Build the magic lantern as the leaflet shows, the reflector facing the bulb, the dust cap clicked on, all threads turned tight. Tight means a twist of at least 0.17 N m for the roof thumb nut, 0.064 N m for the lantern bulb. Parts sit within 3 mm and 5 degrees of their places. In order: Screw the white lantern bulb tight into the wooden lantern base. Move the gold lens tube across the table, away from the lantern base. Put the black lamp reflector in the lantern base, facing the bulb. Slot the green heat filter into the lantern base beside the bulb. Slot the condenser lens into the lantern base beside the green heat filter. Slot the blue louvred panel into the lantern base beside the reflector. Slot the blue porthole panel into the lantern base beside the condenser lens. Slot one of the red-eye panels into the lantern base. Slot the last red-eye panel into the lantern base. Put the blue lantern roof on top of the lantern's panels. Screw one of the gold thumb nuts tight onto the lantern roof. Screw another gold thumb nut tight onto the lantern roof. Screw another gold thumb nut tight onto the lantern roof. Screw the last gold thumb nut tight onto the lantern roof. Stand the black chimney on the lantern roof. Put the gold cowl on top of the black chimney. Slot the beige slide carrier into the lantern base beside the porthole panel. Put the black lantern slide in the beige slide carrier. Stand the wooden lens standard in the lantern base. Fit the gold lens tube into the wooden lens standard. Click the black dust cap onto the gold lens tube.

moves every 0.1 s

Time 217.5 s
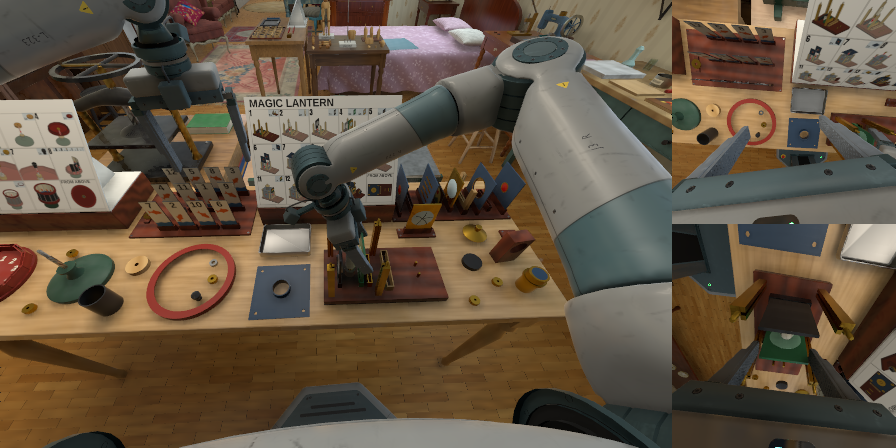C549 R518622333540592503496499600092e571533345 L436578358500600500597500526128e370529308

R522433509500515504500e541459484
R537453517500524506500e560476482
R548475523501532508500e573493480
R556493527502537509500e578505477
R559501531503539510460e579512473
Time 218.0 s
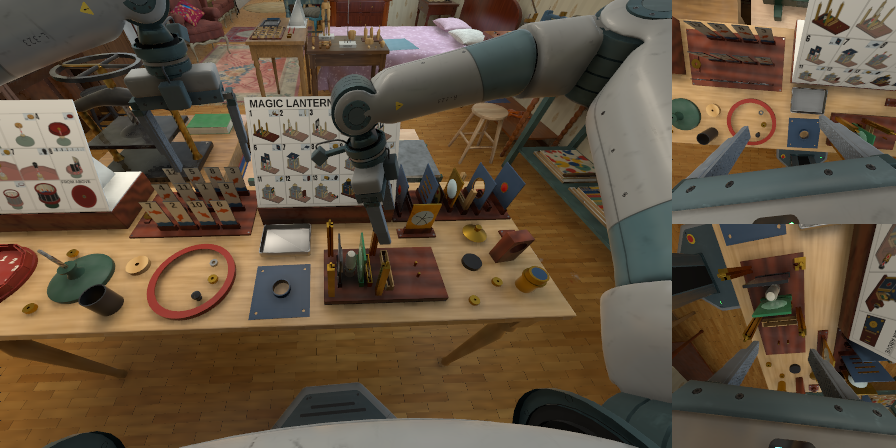C549 R530605339533594494522499598092e593523338 L436578359501600500597499526128e370529308

R561504536504540510460e576514469
R563505542505539509460
R563506548506538508472
R562506552507535506500
R559505556507532505500
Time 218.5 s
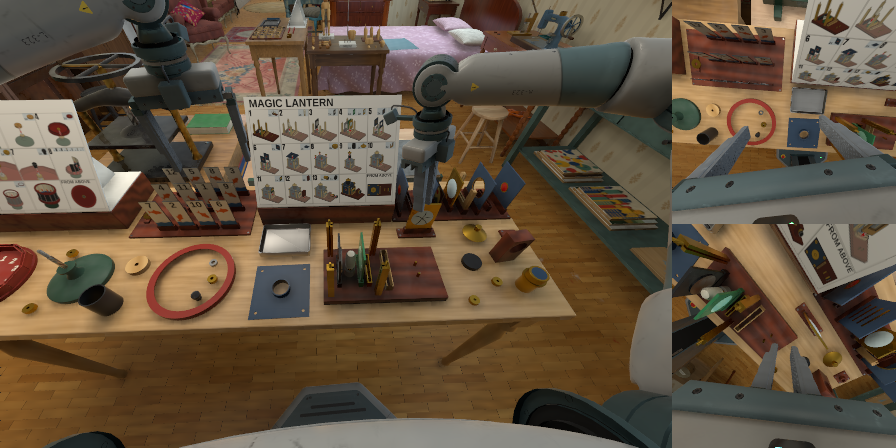C549 R555607357513598486572501569024e620529325 L435578359500600500597500526128e369529308

R557504559507530504500
R556504561507528504500e517510489
R556504563508527503500
R556503563508527502500
R555503563508527501500
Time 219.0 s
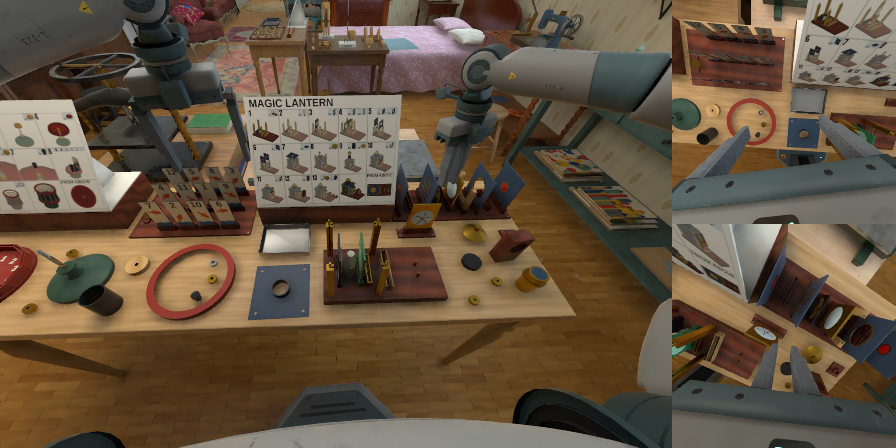C549 R575609379503599490592501539024e628533320 L435578359500600500597500526128e369529308

R554504562508526501500
R550507558508524500500
R538515544506518500500
R525521529505512499500
R512519515503506499500
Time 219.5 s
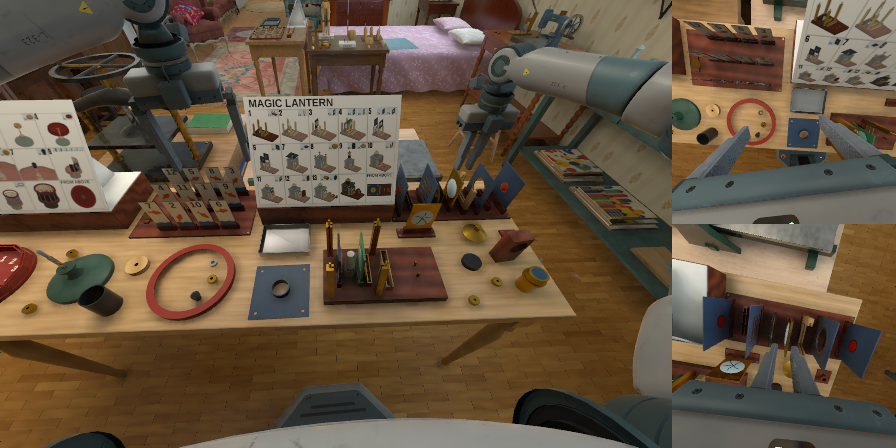C549 R596613402499600498600501506024e626538323 L435578358500600500597500526128e369529308

hold
hold
hold
hold
hold
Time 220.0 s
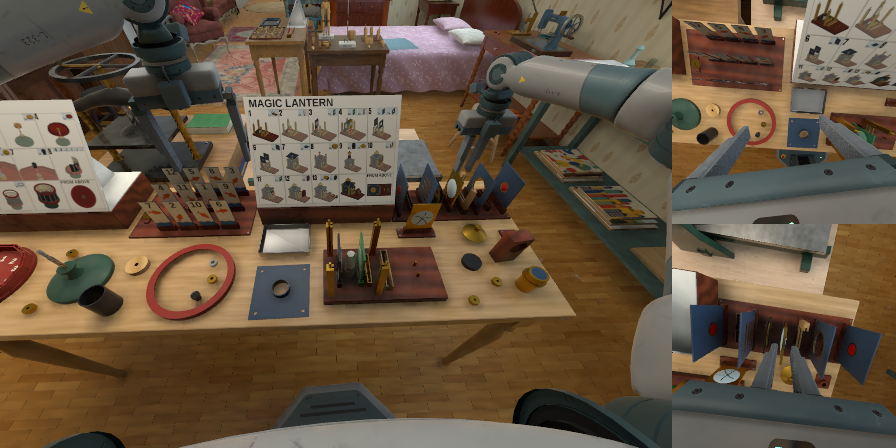C549 R597616404500600500600500504024e626540323 L435578358500600500597500526128e369529308

hold
hold
hold
R498498499
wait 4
R499509498
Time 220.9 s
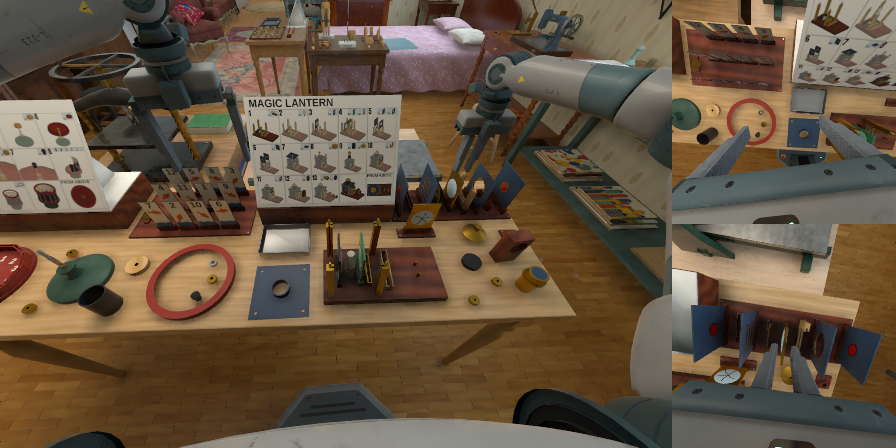C549 R596616404500600500600500504024e626540323 L435578358500600500597500526128e369529308

R498519498500501499500
R498527498
R499528499e494512506
R499521499e495507504
Re496504503
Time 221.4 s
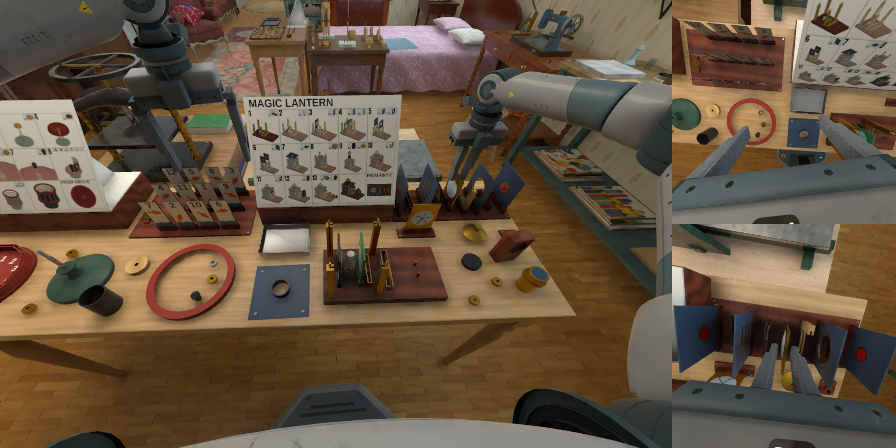C549 R596625404501600500600499503024e625543324 L435578358500600500597500526128e369529308

hold
R500499498
hold
R500499499500500500476
hold
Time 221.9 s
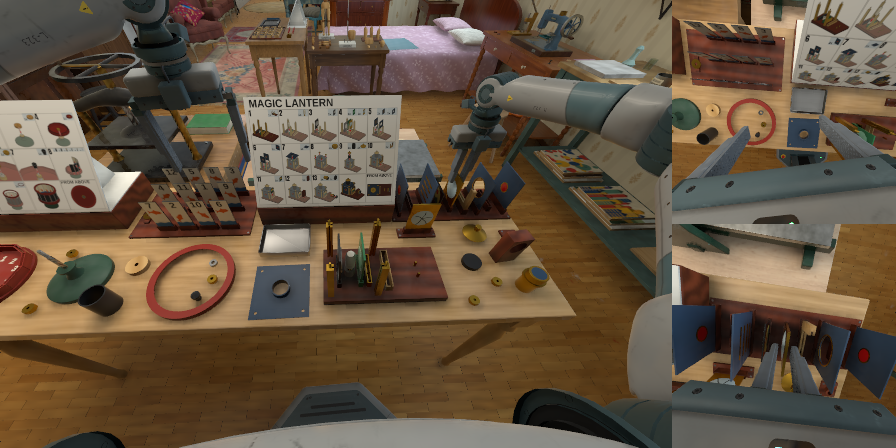C549 R596626404501600500600499503009e625543324 L435578358500600500597500526128e369529308

hold
hold
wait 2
R499492499
R499484499
R499471499
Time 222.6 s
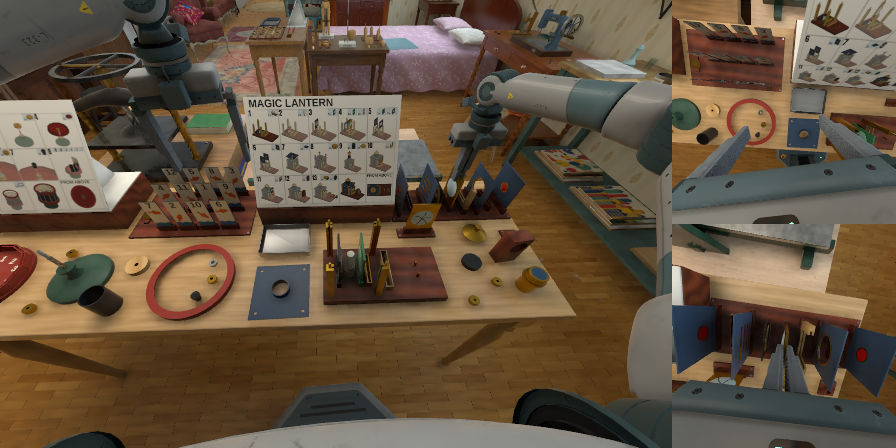C549 R596624404501600500600499503005e625543324 L435578358500600500597500526128e369529307

R499458498
R498442496
R494430493
R482428482
R468434469
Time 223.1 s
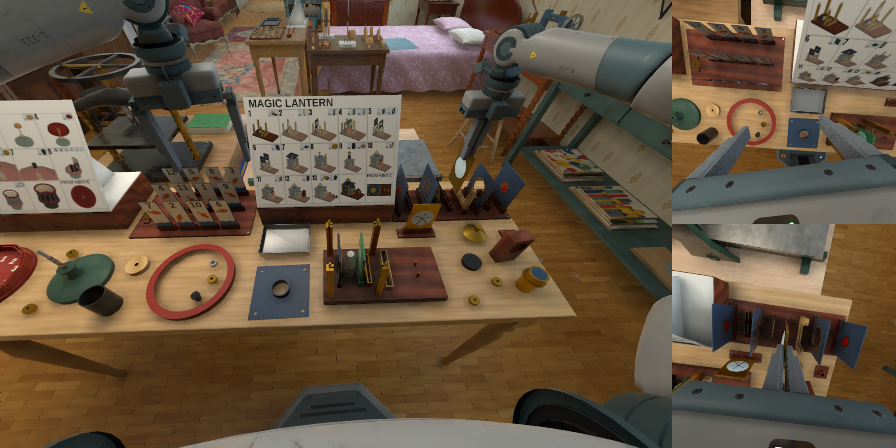C549 R594604402501600500600499503005e626534322 L435578358500600500597500526128e369529307

R455447457e505471488
R446460448e505475488
R441469442e502478491
R439474440499500501500e499481494
R438475440e495481497
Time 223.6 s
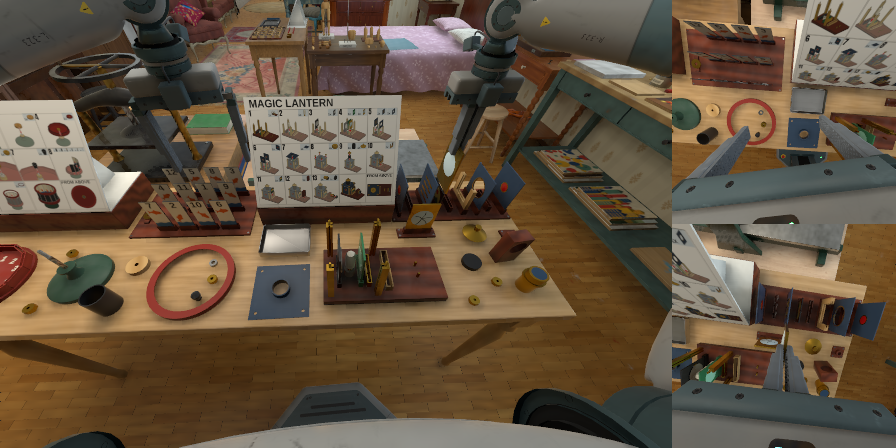C549 R572587381501600501600499503005e628523317 L435578359500600500597500526128e369529308

R438475440e490479500
R438474440
R438474439
R437475439
R437476439
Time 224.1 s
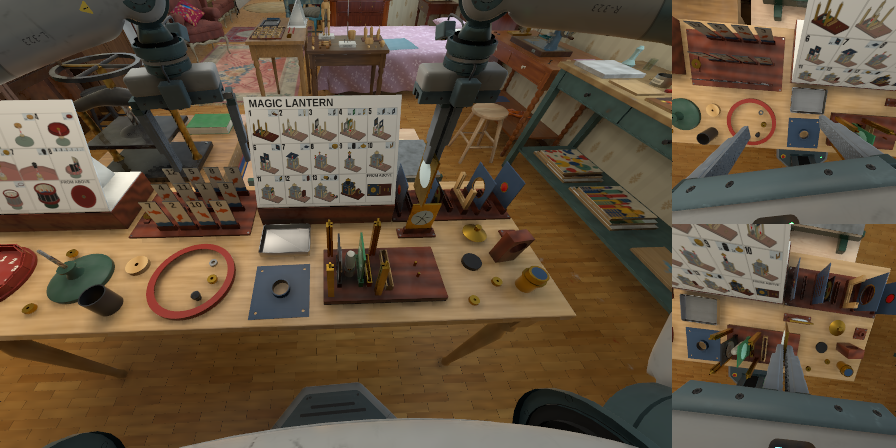C549 R548577359501600501600499503005e624514317 L435578359500600500597500526128e369529308

R437479439e467471510
R438485440e463471511
R442505444
R449528450
R464554464
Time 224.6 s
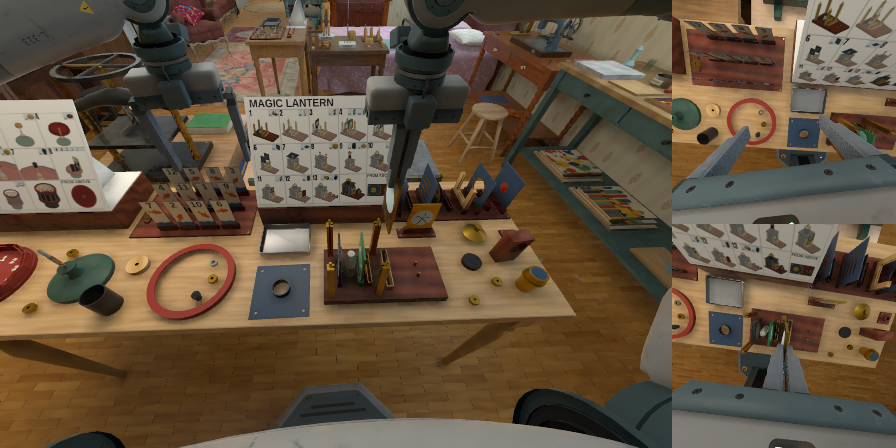C549 R528575339501600501600499503005e610504322 L435578359500600500597500526128e370529308

R478572478
R490581489e487539526
R496581494e490543524
R499571496e493539519
R499557496e496533515
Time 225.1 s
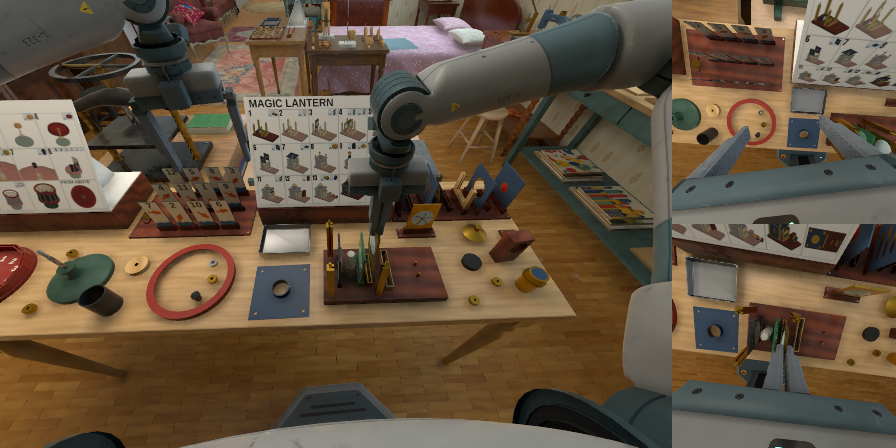C549 R522607334500600500600500503005e604517331 L435578359500600500597500526128e370529308

R500536497
R500518498
hold
R500501499
hold
hold
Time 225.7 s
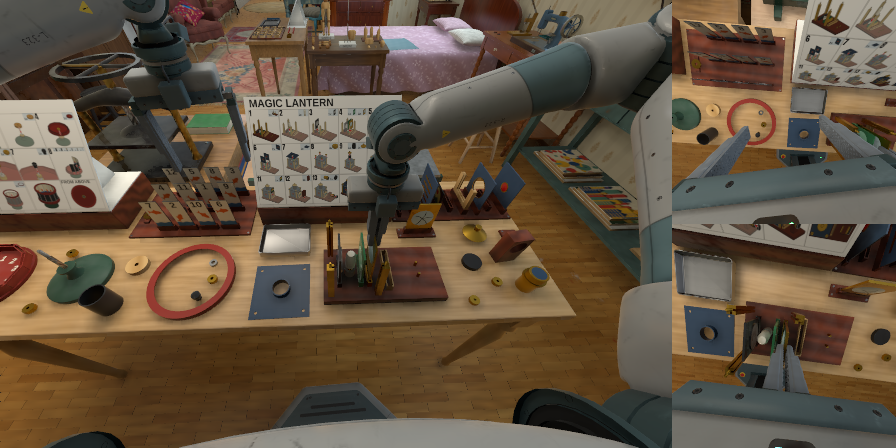C549 R522614334500600500600500503005e603522333 L435578359500600500597500526128e370529308

hold
hold
hold
R502499499
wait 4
R500503499
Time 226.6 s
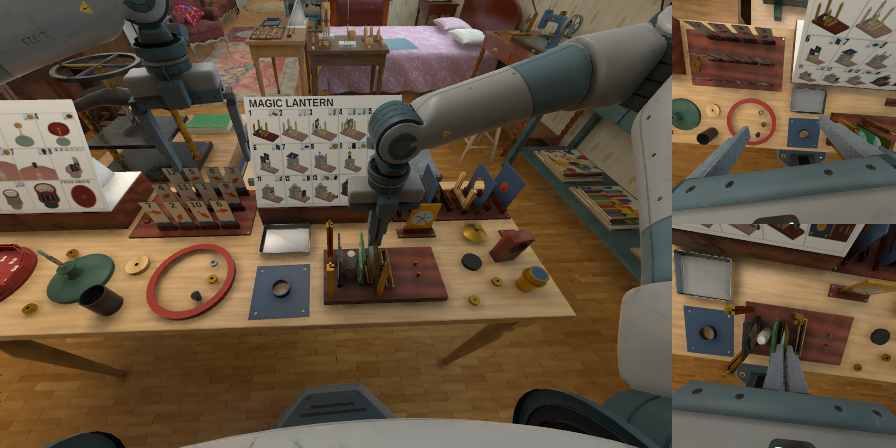C549 R522614334500600500600500503005e603523333 L435578359500600500597500526128e370529308

R499508498500500501500
R499513498
R500517499
R500519499
R500520499
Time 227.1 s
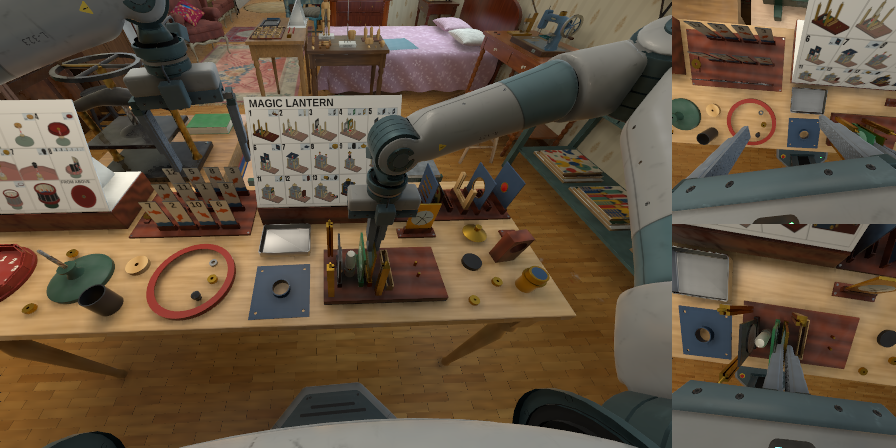C549 R522620333499600500600501503005e603526335 L435578359500600500597500526128e370529308

R500514499
hold
hold
R501501499
hold
hold
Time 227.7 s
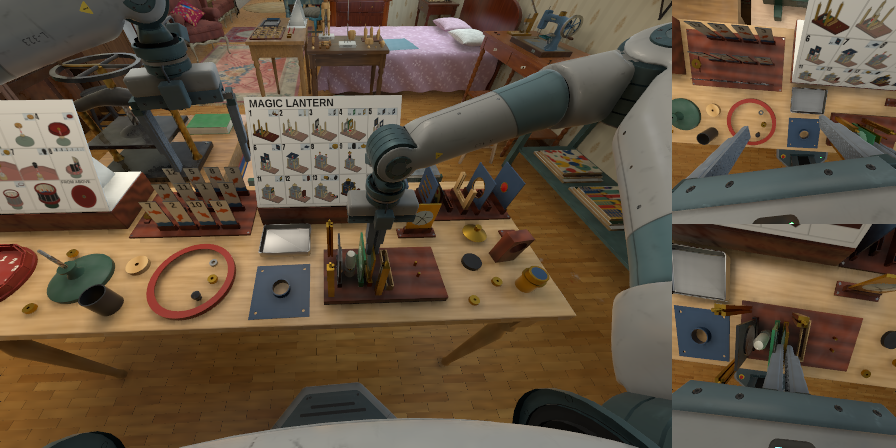C549 R522623334499600500600501503005e603529336 L435578359500600500597500526128e370529308

R501501499500500500510
R500501499500500500508
R500501499
hold
hold
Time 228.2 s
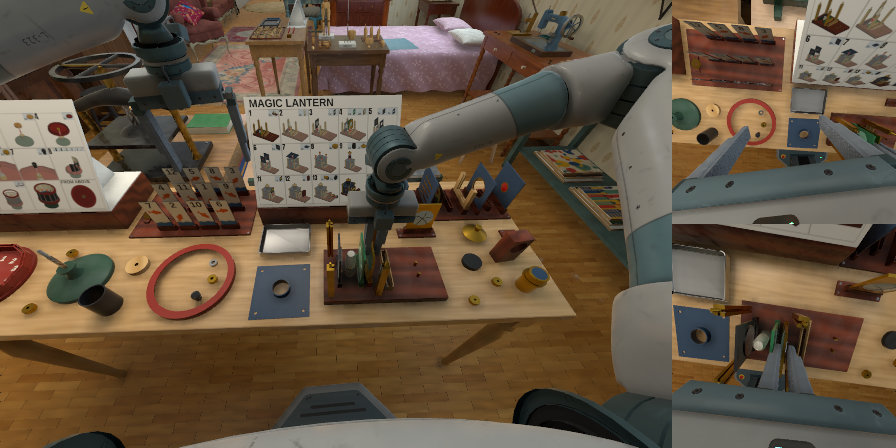C549 R522623333499600500600501503013e603529335 L435578359500600500597500526128e370529308

hold
hold
hold
R501483499
R502466501e505478492
R509448510
